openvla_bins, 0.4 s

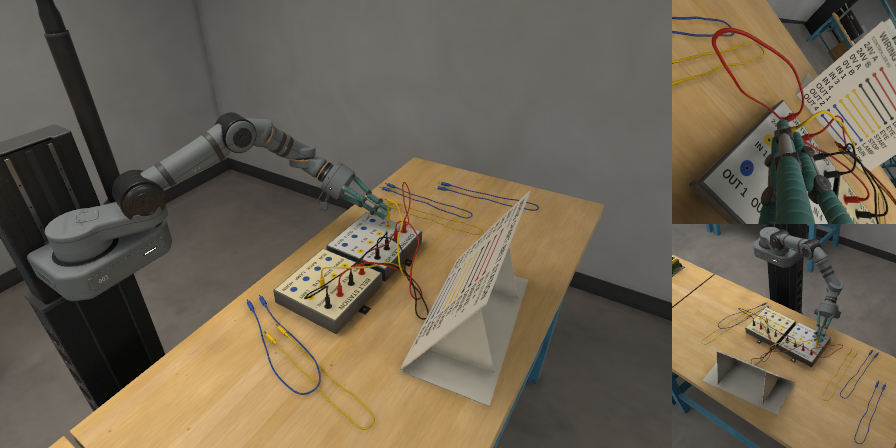R 143 -35 1361, 82 57 -4, 39 -62 -68, 14. Base. Camera 832, -5 -83 -56

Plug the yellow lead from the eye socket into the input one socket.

128 134 131 129 128 128 0 128 128 128
